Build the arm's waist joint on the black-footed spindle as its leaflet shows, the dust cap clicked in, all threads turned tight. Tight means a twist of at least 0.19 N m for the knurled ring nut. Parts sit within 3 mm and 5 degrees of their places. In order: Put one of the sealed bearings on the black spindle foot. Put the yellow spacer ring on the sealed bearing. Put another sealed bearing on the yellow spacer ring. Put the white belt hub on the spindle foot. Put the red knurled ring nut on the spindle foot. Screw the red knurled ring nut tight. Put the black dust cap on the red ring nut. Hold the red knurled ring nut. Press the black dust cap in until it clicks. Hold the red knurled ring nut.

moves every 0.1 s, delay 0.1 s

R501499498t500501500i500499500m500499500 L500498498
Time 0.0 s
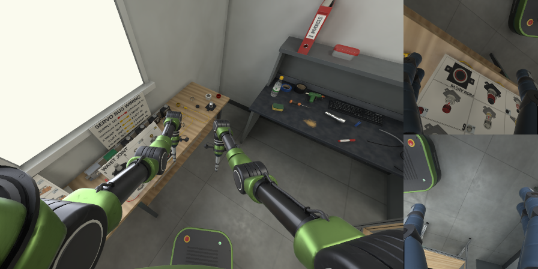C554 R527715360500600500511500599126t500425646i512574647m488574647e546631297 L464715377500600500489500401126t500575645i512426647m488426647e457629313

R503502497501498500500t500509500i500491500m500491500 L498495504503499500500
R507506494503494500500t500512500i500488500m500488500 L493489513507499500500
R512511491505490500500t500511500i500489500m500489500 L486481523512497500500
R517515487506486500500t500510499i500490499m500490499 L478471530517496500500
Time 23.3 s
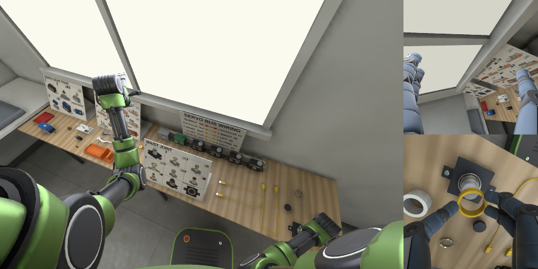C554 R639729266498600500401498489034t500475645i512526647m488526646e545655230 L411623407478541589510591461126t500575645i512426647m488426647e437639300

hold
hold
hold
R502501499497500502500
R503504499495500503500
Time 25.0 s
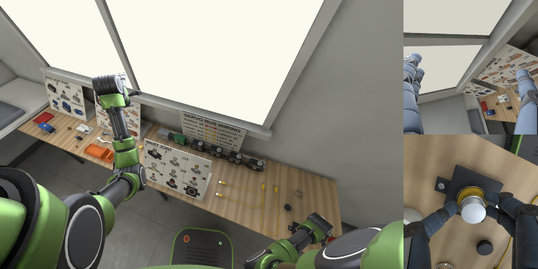C554 R639742265496600494401495491034t500475645i512526647m488526646e551655232 L411623407478541589510591461126t500575645i512426647m488426647e436639300

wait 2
Rt500508498i500492498m500493499
R500500499t500503499i500497499m500498499
R500499499t500499500i500501500m500501500
R500497499t500498500i500502500m500502500
R500486499t500497500i500503500m500503500
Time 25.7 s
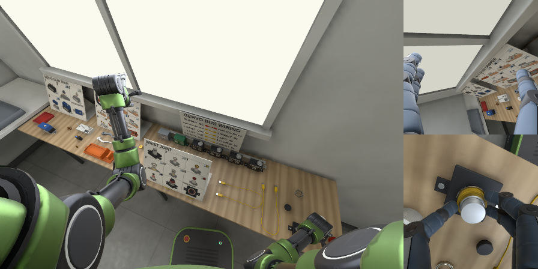C554 R639741265496600495401495491036t500474645i512527647m488526646e551655232 L411623407478541589510591461126t500575645i512426647m488426647e437639300

R501474501501499499500t500496500i500504500m500504500
R504463511t500492500i500507500m500508500
R508462524502498499500i500505500m500506500
R514474542
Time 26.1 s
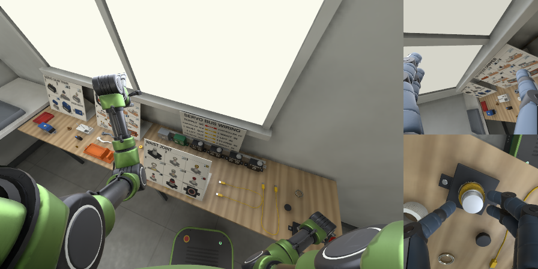C554 R640734266497600495401496490045t500469645i512531647m488531646e549655231 L411623407478541589510591461126t500575645i512426647m488426647e436639300

R519490555502498500500
R522502563501498500500
R522506566502498500500
R522506566502498500500
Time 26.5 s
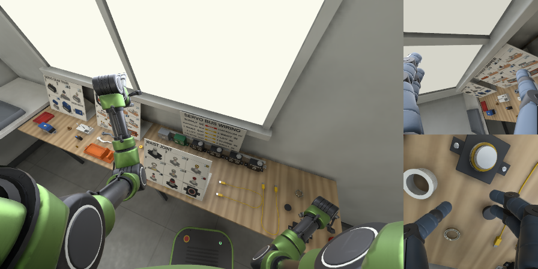C554 R646729283497600496401497488053t500464645i512534647m488534646e559656236 L411623407478541589510591461126t500575645i512426647m488426647e437639300

R521507565502498499500
R520511561502498499500
R517516554502498499500
R512521539502498500500
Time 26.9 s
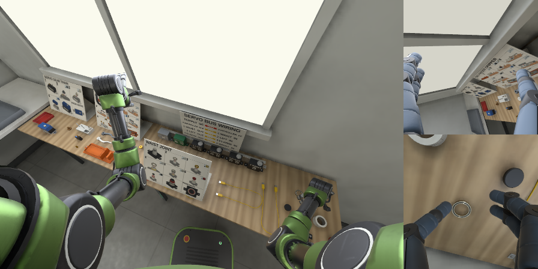C554 R653732306498600498401498486053t500464645i512534647m488534646e574654249 L411623407478541589510591461126t500575645i512426647m488426647e436639300

R507522523502498499500
R503516510
R501508502
hold
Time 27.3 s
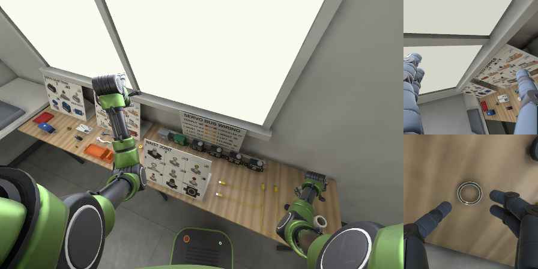C554 R656739316499600499401498483053t500464645i512534647m488534646e582650258 L411623406478541589510591461126t500575645i512426647m488426647e436639299

hold
hold
hold
R500505500
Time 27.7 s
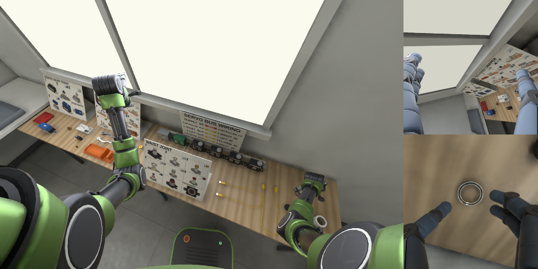C554 R657740317499600500401499483053t500464645i512534647m488534646e583650258 L411623407478541589510591461126t500575645i512426647m488426647e436639300

R500510500
R500514500
R500515499
R499514499
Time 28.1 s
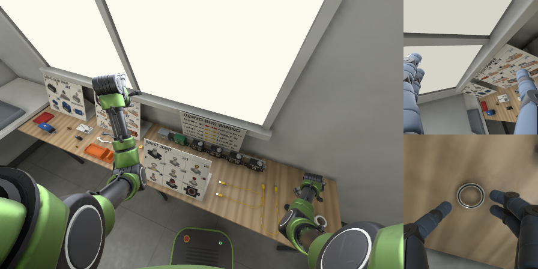C554 R657743317499600500401499483053t500464645i512534647m488534646e584649259 L411623407478541589510591461126t500575645i512426647m488426647e436639300

R499512499
R499507499
R500503499
hold
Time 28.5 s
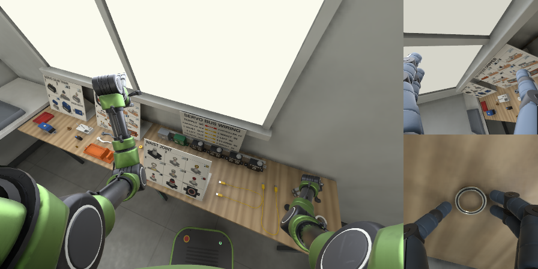C554 R656747317499600500401499483053t500464645i512534647m488534646e586648262 L411623406478541589510591461126t500575645i512426647m488426647e436639299

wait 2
Rt500508500i500491500m500492500
Rt500512500i500488500m500488500
Rt500512500i500488500
Rt500512500i500487500m500488500
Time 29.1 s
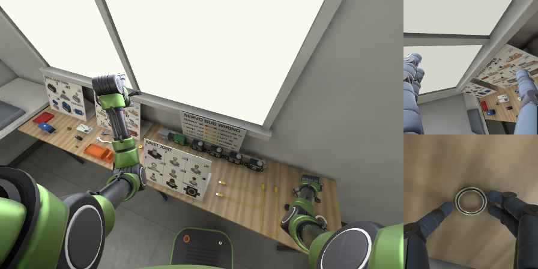C554 R657748317499600500401499483042t500470645i512528647m488529646e586648262 L411623406478541589510591461126t500575645i512426647m488426647e436639299

Rt500501500i500499499m500501500
R499500499t500504498i500495498m500497499
Rt500506498i500494498m500496499
Rm500495499
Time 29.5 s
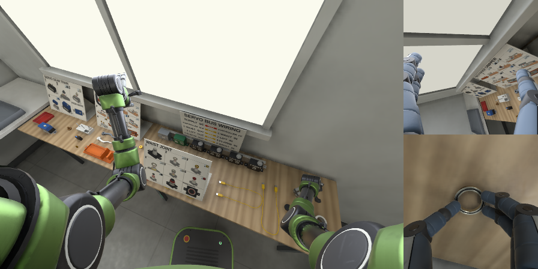C554 R657747317499600500401499483029t500477645i512522646m488523646e586648262 L411623407478541589510591461126t500575645i512426647m488426647e437639300

hold
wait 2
R499488499500502501500
R499475497500505501500
R497459491500508500500
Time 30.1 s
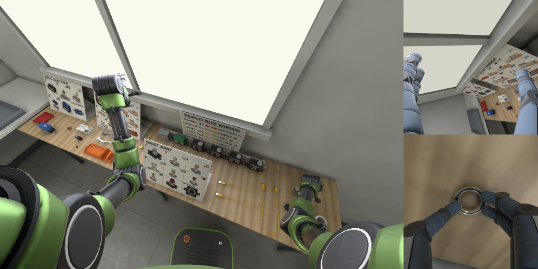C554 R656746317499600500401499485028t500477645i512522647m488522646e586648261 L411623407478541589510591461126t500575645i512426647m488426647e436639299

R493453480500510500500
R487461462500511500500
R481473447500511500500
R478485437500511500500
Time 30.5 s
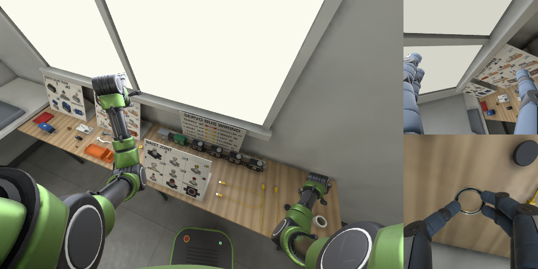C554 R654732309499600500400499496028t500477645i512522647m488522646e577652253 L411622406478541589510591461126t500575645i512426647m488426647e436639299

R477489433500511500500
R477491432500512500500
R477492433499512500500
R477493436499512500500
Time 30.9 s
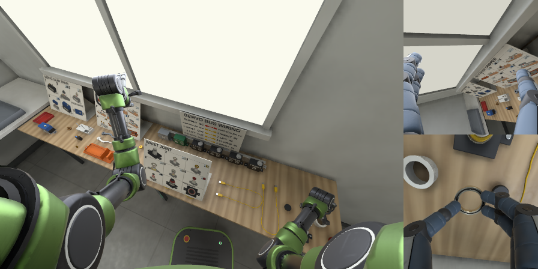C554 R646728287499600501400499510028t500477645i512522647m488522646e563656239 L411622407478541589510591461126t500575645i512426647m488426647e436639300

R479495441499511500500
R484503454500510501500
R490511469500508501500
R495511485
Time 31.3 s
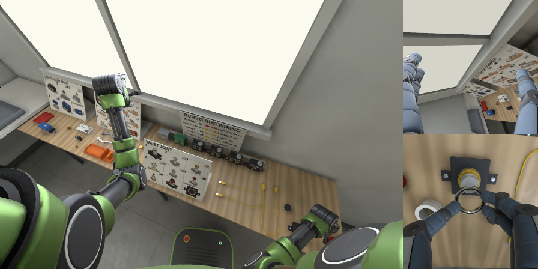C554 R639727268499600501403498522028t500477645i512522647m488522646e550655230 L411623407478541589510591461126t500575645i512426647m488426647e437639300

R498507493499502500500
R500502498
hold
hold
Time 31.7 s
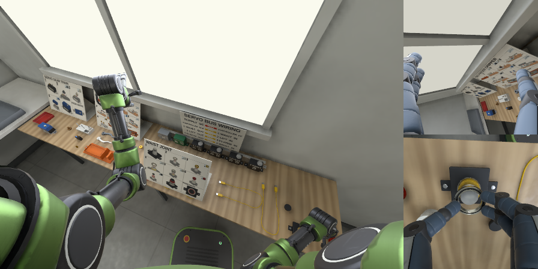C554 R638730265498600500403498525028t500477645i512522647m488522646e548655230 L411623407478541589510591461126t500575645i512426647m488426647e436639300

hold
R501501499
R501504499
R501507499
R500511499
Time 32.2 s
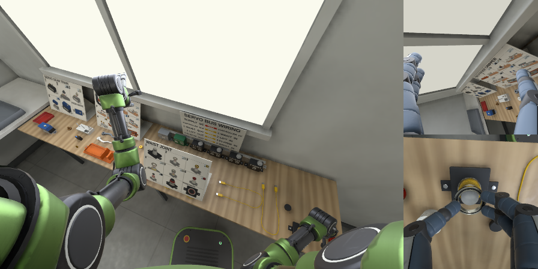C554 R639730266499600500403499525028t500477645i512522647m488522646e548655230 L411623407478541589510591461126t500575645i512426647m488426647e437639300

R500513499
R500515499
R500514499
R500513499
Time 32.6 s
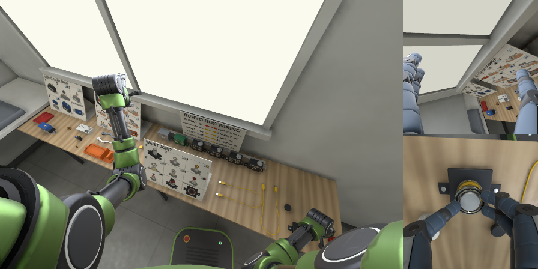C554 R639735265498600500403498525028t500477645i512522647m488522646e549655230 L411623407478541589510591461126t500575645i512426647m488426647e436639300

hold
hold
hold
Rt500505498
Rt500499500i500501500m500502500
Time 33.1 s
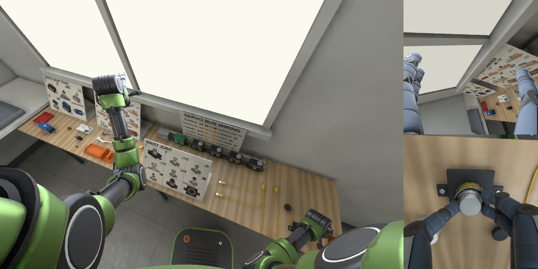C554 R639737265499600500403499525028t500477645i512522647m488522646e550655231 L411623407478541589510591461126t500575645i512426647m488426647e437639300

R500500500t500488501i500512500m500513501
R500497500t500480501i500520500m500520501
R501487500500501500500t500478500i500519500m500519500
R504476501500502500500 L500499499
R518472506500503500500t500494499
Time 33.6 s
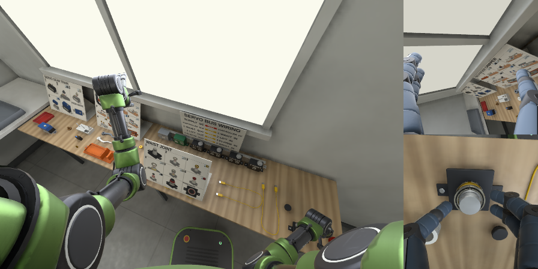C554 R639736266499600500403499525059t500461646i512537647m488538647e550655231 L411623407478541589510591461126t500575645i512426647m488426647e436639300

R534475513t500499500
R551485519500503500500
R559497523
R559507523500503500500
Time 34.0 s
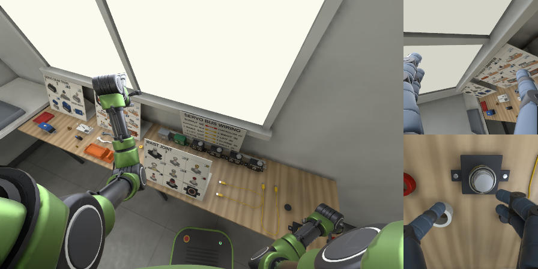C554 R649728270499600500404499528070t500455645i512542647m488543647e558656235 L411623407478541589510591461126t500575645i512426647m488426647e437639300

R553514521
R538520514500503500500
R523521508
R509516502
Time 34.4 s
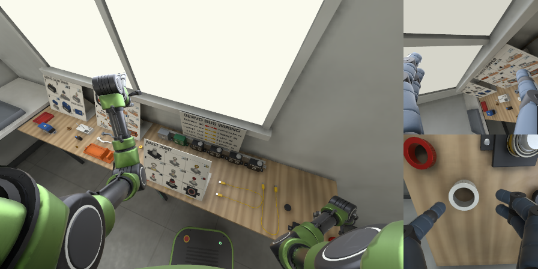C554 R666732277498600500405498531070t500455645i512542647m488543647e576654244 L411623407478541589510591461126t500575645i512426647m488426647e436639300

R503507500501501499500
hold
hold
hold
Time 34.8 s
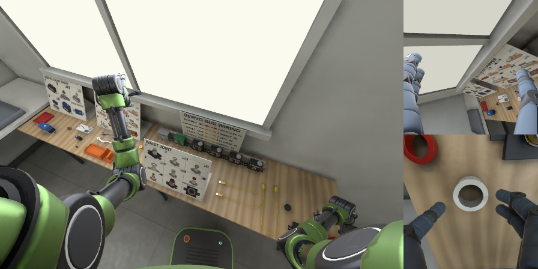C554 R669736278499600501406498533070t500455645i512542647m488543647e580653246 L411623407478541589510591461126t500575645i512426647m488426647e436639300

R499501499 L500498499
Re503494502 L500494499e500495501
Re505488503 L500489499e500489500
Re508481504 L499484499e500484500
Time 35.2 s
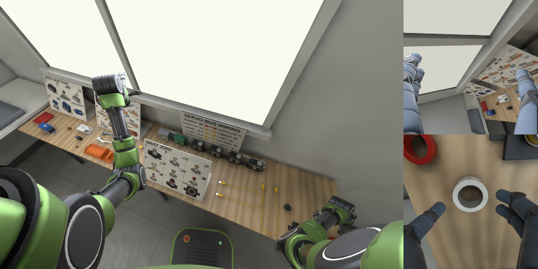C554 R669737277499600501406498533070t500455645i512542647m488543647e580653246 L411622407478541589510591461126t500575645i512426647m488426647e436640300

Re509479505 L499482498e500482500
R500499499e509479505 L499482498e500482500
Re508482504 L500485498e500485500
L500490499e500490501
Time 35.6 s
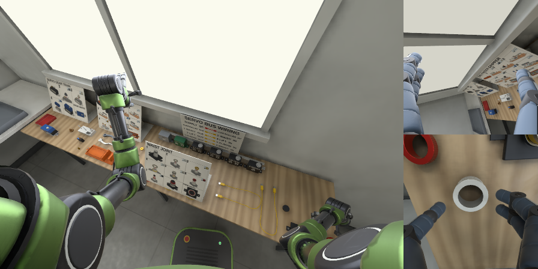C554 R669744278499600501406498533070t500456645i512542647m488543647e583653247 L411623407478541589510591461126t500575645i512426647m488426647e436640300

hold
hold
R500498500 L499498499
hold
hold
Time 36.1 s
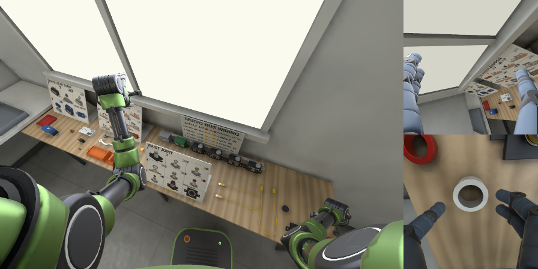C554 R669745278499600501406499533070t500456645i512542647m488543647e584652248 L411622407478541589510591461126t500575645i512426647m488426647e436639300

hold
R500505499
R501511498
R501517498
R500519499
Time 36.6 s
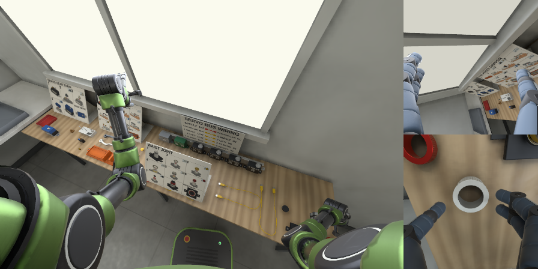C554 R669747278499600501406499533070t500456645i512542647m488543647e585651248 L411622407478541589510591461126t500575645i512426647m488426647e436639300

R499517499499500500500
R499513500
R499508499
hold
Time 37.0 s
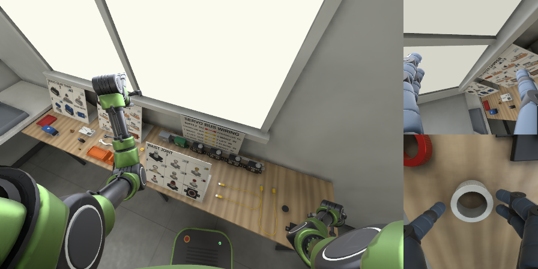C554 R669753277498600500406499533070t500456645i512542647m488543647e589650251 L411622407478541589510591461126t500575645i512426647m488426647e436639300

hold
hold
Rt500504500i500496500m500496500
Rt500512500i500488500m500488500
Rt500512500m500488500
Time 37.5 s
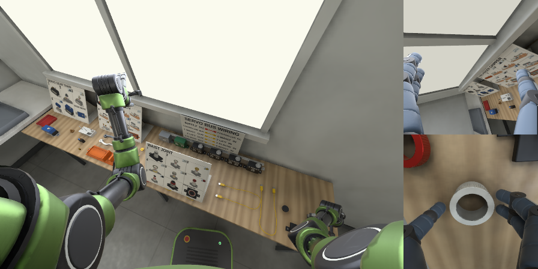C554 R669754277499600500406499533069t500456645i512542647m488543647e590649251 L411622407478541589510591461126t500575645i512426647m488426647e436639300

Rt500512500i500488500m500488500
Rt500508500i500489500m500488500
Rt500505499i500495499m500497499
Rt500512497i500491497m500493498
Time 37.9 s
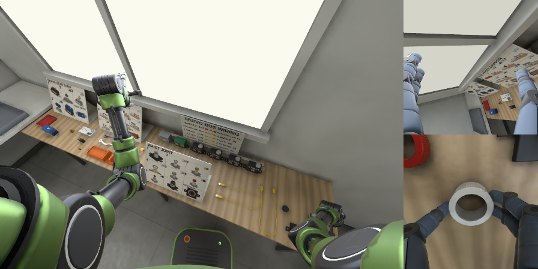C554 R669754277499600500406499533049t500465646i512532648m488532647e590649251 L411622407478541589510591461126t500575645i512426647m488426647e436639300

Rt500518495i500488496m500490497
hold
R500496499t500517496i500485497m500487497
R500491499m500486497
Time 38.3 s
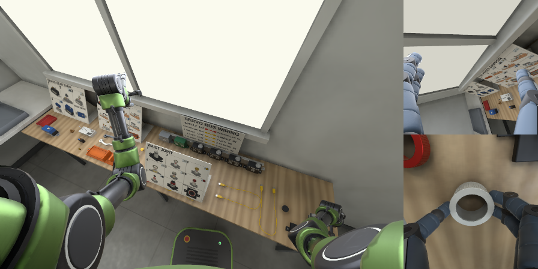C554 R669754277499600500406499533048t500468645i512532647m488532647e590649251 L411622407478541589510591461126t500575645i512426647m488426647e436639300

R500483499
R499475499
R494466497
R485461494
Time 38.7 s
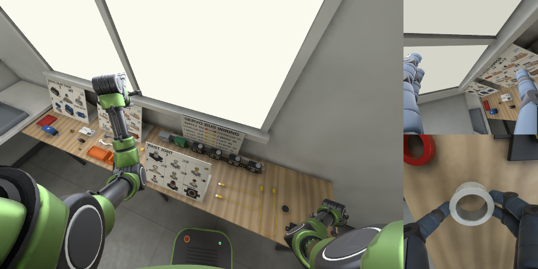C554 R669748277499600500406499533048t500467645i512532647m488532647e586651249 L411622407478541589510591461126t500575645i512426647m488426647e436639300

R471465488
R458473483
R449481479
R447486477500501500500
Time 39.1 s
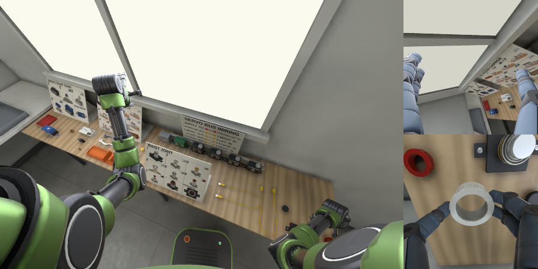C554 R659737273499600500406499533048t500467645i512532647m488532647e573655242 L411622407478541589510591461126t500575645i512426647m488426647e436639300

R449490478
R455494481
R467502486
R479510491
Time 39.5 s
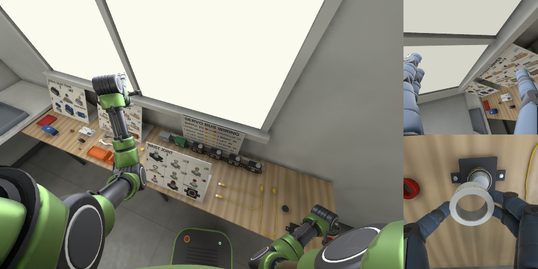C554 R643733267499600500406499534048t500468645i512532647m488532647e555656234 L411622407478541589510591461126t500575645i512426647m488426647e437639300

R490510495
R496506497500500501500
hold
hold
